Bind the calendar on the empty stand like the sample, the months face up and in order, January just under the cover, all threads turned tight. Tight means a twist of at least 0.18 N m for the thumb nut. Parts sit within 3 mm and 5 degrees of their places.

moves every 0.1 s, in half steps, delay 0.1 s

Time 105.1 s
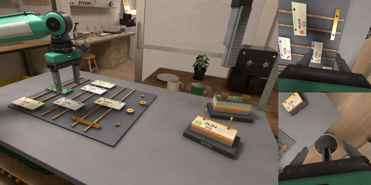C526 R539517295500600500551500414110e562474206 L434567396501600500455501411072e345526384

L380522530e417510411
L381530529501496502500e422494407
L383538528501496502500e438508411
L389546526501496502500e451516417
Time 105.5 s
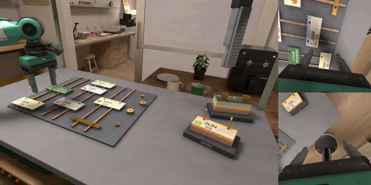C526 R539517295500600500551500414110e562474206 L407572402501600500458500409072e326532364

L404548524e461510430
L422544518501496502500e474508446
L445530510
L468518506
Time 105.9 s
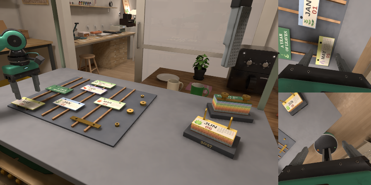C526 R539517295500600500551500414110e562474206 L388583407500600500461500408072e317535347

L485508502
hold
hold
hold
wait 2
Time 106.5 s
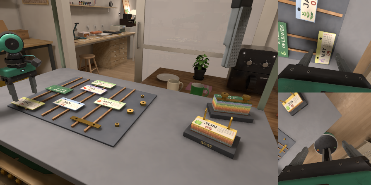C526 R539517295500600500551500414110e562474206 L385585408500600500461500408072e316535345

L501496494
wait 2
L499498498
hold
L499500498
L500508500
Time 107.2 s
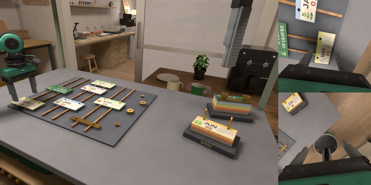C526 R539517295500600500551500414110e562474206 L385584407500600500461500408072e316535345

L500518500
L502530499e501506502
L502536499e505512504
L500526500e502506503
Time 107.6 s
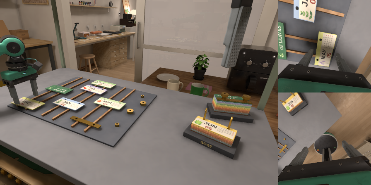C526 R539517295500600500551500414110e562474206 L385589408499600500461500408072e316535345

L499514498
hold
L499500498
L499498498499500498474
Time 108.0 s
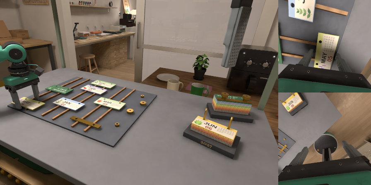C526 R539517295500600500551500414110e562475206 L385593408500600500461500408072e317536345

hold
hold
hold
hold
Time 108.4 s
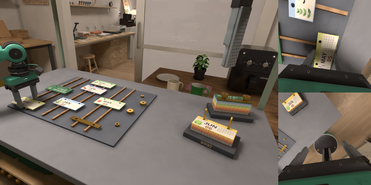C526 R539517295500600500551500414110e562475206 L385593408500600499461500408057e317536345

hold
L501484497
L502466496
L519446493e508498516
L543430485501502502500e517498534
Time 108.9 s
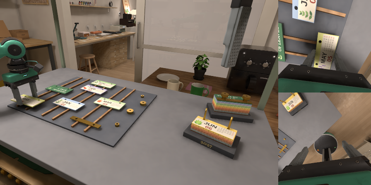C526 R539517295500600500551500414110e562475206 L386590408500600500461500408057e316535345

L573428478501504502500
L596434473500504500500
L610442469500504500500e554480591
L616450466499504498500e563478595
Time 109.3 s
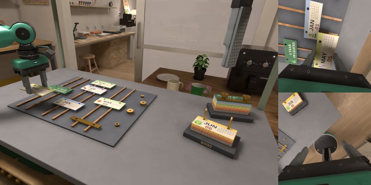C526 R539517295500600500551500414110e562474206 L401575404500600500459500409057e322533357

L618462467499506498500e574468597
L620474466500506500500e583464597
L624484465502506499500e596460594
L624492465501506497500e606454587
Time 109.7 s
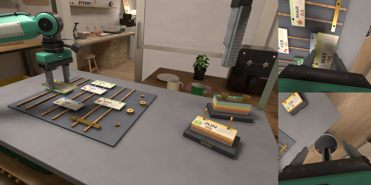C526 R539517295500600500551500414110e562474206 L431567397499600500455500411057e338526378

L624496465499506498500
L624498465499506498500
L626498464499506498500
L627498466499506498500
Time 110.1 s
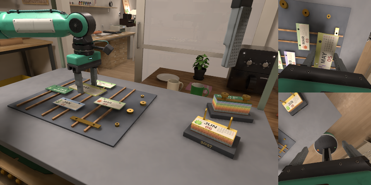C526 R539517295500600500551500414110e562474206 L459566390499600500451500413057e362516396

L625498467501504497500
L624498465501504497500
L624498465499506498500e642470513
L627498466499506498500
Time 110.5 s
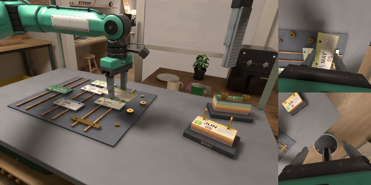C526 R539517295500600500551500414110e562474206 L487566383499600500447499415057e392508405

L628498468502506499500
L625498467502506499500
L625498467501506497500
L625498467501506497500e627494466
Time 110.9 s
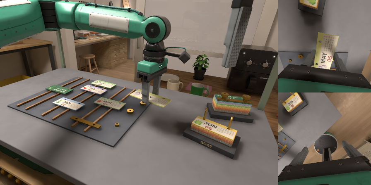C526 R539517295500600500551500414110e562474206 L515566376499600500443499418057e423503404

L627498469e622492458
L627496469501504497500e621500449
L624498468501506497500e617508442
L619500471499506498500e613514435
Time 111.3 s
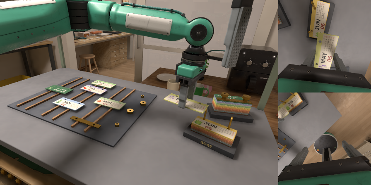C526 R539517295500600500551500414110e562474206 L543566369499600500440499420057e450502396

L598504477501504497500e590512440
L572510484501504497500
L542518493
L518524498
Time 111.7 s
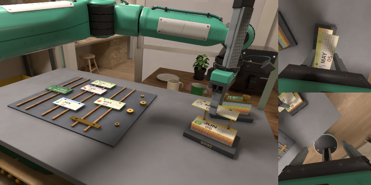C526 R539517295500600500551500414110e561474206 L563568364500600499438499422057e470504383

L504516502
hold
hold
hold
L497498499
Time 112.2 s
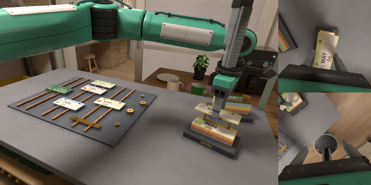C526 R539517295500600500551500414110e561474206 L564571364500600500438500422057e472507382

hold
L496498500
L496500500
hold
L497498499
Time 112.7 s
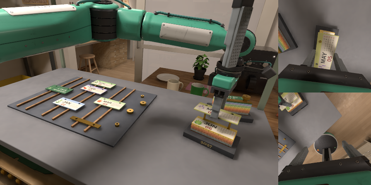C526 R539517295500600500551500414110e561474206 L564571364500600500438500422057e472507382

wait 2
L499498498
L502502496
L502504496
L501506497
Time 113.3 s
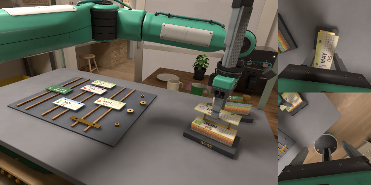C526 R539517295500600500551500414110e561474206 L564572364500600500438500422057e472507382

L499508498
L497508499
L497508499
L499508498
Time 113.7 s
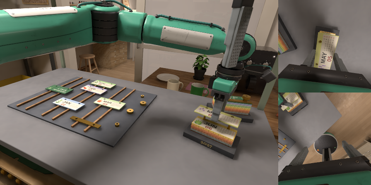C526 R539517295500600500551500414110e561474206 L565574364500600500438500422057e473508382

L499506498
L497504499
L497502499
hold
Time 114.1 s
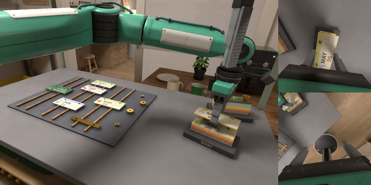C526 R539517295500600500551500414110e561474206 L565576364500600500438500422057e473509382

hold
hold
hold
L498498497
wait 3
L499508498
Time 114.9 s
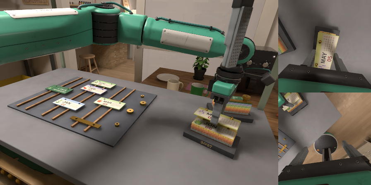C526 R539517295500600500551500414110e561474206 L565576364500600500438500422057e473509382

L497522499
L497532499
L498534501
L497524499e512510493
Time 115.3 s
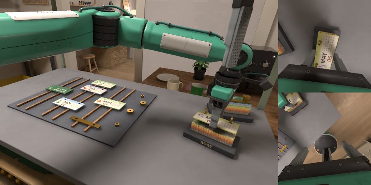C526 R539517295500600500551500414110e561474206 L565579364500600500437500422057e473512382

L499510498500500500515
hold
hold
hold
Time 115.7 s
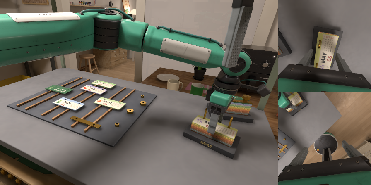C526 R539517295500600500551500414110e562474206 L565584364500600500438500422072e474513381

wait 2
L497484499
L496466500
L490440504
L482424513
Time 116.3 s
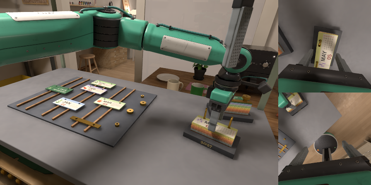C526 R539517295500600500551500414110e562474206 L565580364500600500437500422072e473511382

L462432533500498500500
L438454555500496500500e447474540
L420476575500496500500e427482550
L409490585500494500500e413496554
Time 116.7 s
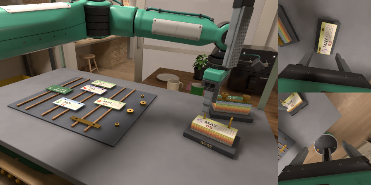C526 R539517295500600500551500414110e562474206 L557567371500600500439500421072e464504388

L404498585500494500500e407502551
L404498585500494500500e411502543
L407498586
L407498586501496502500
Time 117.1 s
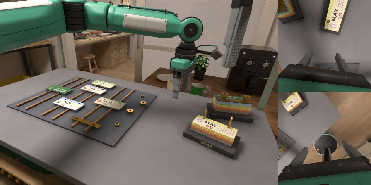C526 R539517295500600500551500414110e562474206 L536566390501600500442500418072e442503399

L407500586501494502500
L407498586500494500500e413506519
L406498584500494500500e417506514
L406498584501494502500e424510510
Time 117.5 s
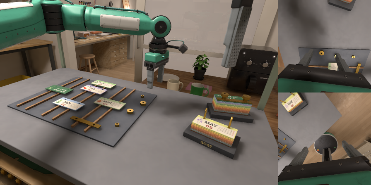C526 R539517295500600500551500414110e562474206 L515566410501600500445500416072e421505405

L407496586501494502500e428506505
L407498586500494500500
L407502586500494500500
L408508583501494502500
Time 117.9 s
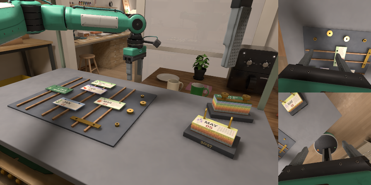C526 R539517295500600500551500414110e562474206 L494566429501600500449500414072e403507406

L409518582501494502500
L412528582500494500500e456508494
L414538581
L415544576500496500500
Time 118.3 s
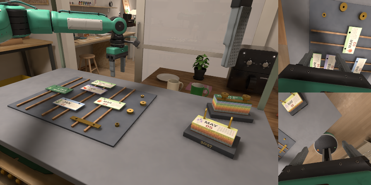C526 R539517295500600500551500414110e562474206 L474571448500600499453500412072e390511405

L423548566501496502500
L438546555503496501500
L459532537
L476518522
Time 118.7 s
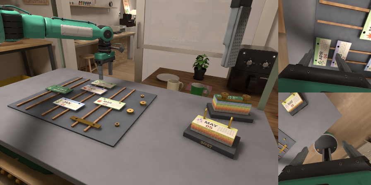C526 R539517295500600500551500414110e562474206 L459580462500600499455499411072e385514404

L488506507
L496498500
hold
hold
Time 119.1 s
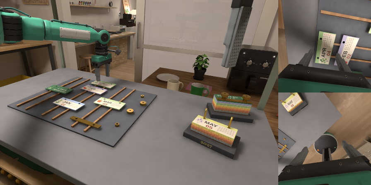C526 R539517295500600500551500414110e562474206 L454584467500600500456500410072e385515404

hold
hold
hold
L501496494
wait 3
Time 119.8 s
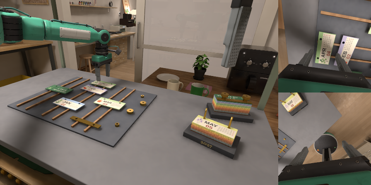C526 R539517295500600500551500414110e562474206 L454584466500600500456500410072e385515404

L499508498
L499520498
L499530498
L499534498
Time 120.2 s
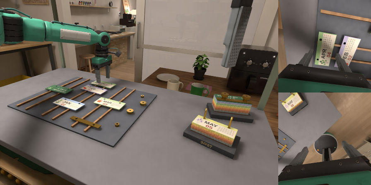C526 R539517295500600500551500414110e562474206 L454588466500600500456500410072e385516404

L499526498
L499514498
L501504497
hold
